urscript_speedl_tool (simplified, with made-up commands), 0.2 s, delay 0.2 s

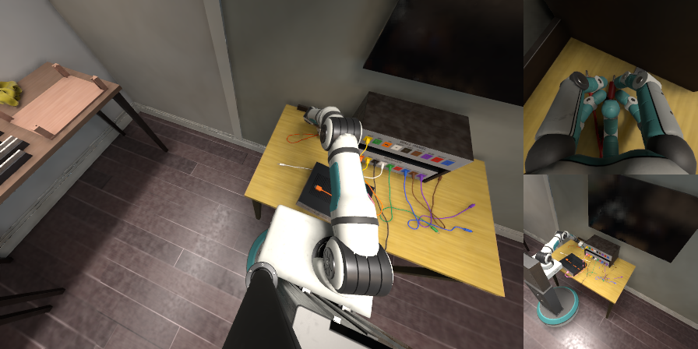R 438 862 667, 71 70 6, -51 58 -63, 23, tips 0 -22 147, 22 -7 146, 9 12 146, 12 -17 93, -14 -6 146. Base. Camera 1637, 0 91 42, 100 0 0

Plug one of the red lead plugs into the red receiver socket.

speedl(in_tool([-0.002, 0.001, 0.001, 0.00, 0.00, 0.00]), a=5)
rq_move(211)
set_thumb([0.000, 0.000, 0.000])
set_index([0.000, 0.000, 0.000])
set_middle([-0.012, 0.027, 0.006])
set_ring([0.000, 0.000, 0.000])
set_little([-0.017, 0.007, 0.007])
set_base([0.000, 0.000, 0.00])
